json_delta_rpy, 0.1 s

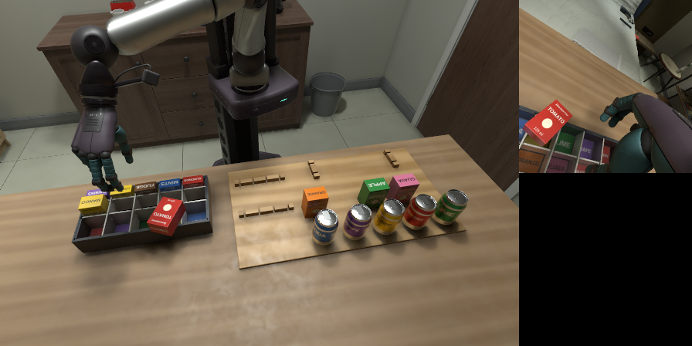R 411 -485 195, -1 -1 -100, 84 -55 -1, 62, tips 15 8 125, 24 85 126, 6 85 126, -10 41 66, -21 39 60. Base. Camera 905 -419 623, -59 31 -74, 49 87 -3

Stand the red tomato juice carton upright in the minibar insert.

{"arm": {"position": {"x": 7.9, "y": 3.2, "z": -0.2}, "rotation": {"roll": -0.3, "pitch": 0.6, "yaw": -7.0}, "grip": 0.68}}
